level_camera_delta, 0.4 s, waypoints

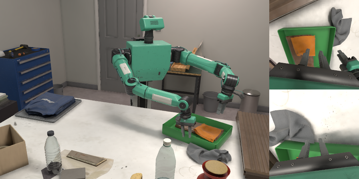R 332 798 1339, 12 99 -7, -87 14 47, 29. L 543 671 1411, -18 98 -3, -76 -16 -64, 29. Base. Camera 1687, 1 35 94, 100 -2 0

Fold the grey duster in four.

R502504498501505499500 L500499500500498500500 B500500500
